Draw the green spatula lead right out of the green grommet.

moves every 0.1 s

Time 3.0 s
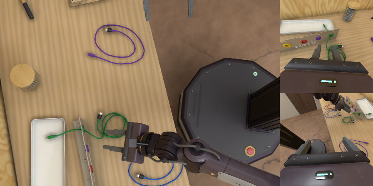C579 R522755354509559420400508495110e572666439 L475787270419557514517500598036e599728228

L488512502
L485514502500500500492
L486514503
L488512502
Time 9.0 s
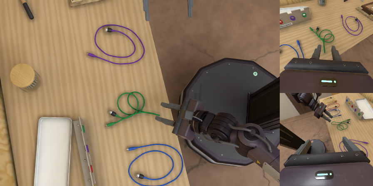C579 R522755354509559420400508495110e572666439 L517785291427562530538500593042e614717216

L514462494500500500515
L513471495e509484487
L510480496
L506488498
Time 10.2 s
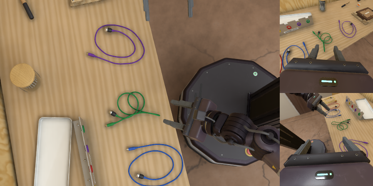C579 R522755354509559420400508495110e572666439 L522773289427562530538500593050e618709210

hold
hold
hold
hold
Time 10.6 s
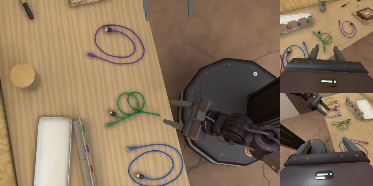C579 R522755354509559420400508495110e572666439 L522773289427562530538500593050e618709210

hold
hold
hold
hold
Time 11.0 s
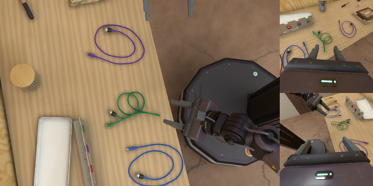C579 R522755354509559420400508495110e572666439 L522773289427562530538500593050e618709210

done
